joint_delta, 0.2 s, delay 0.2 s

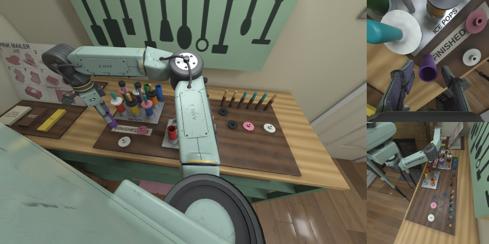R joints -24 108 -88 91 -72 92 -38, 400 511 97, 0 0 -100, -45 -89 0, 58. Torso joints 613. Base. Head 26 52. Camera 224 33 515, 55 27 -79, 44 -90 0

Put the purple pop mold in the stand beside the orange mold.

R501495496504496494501473
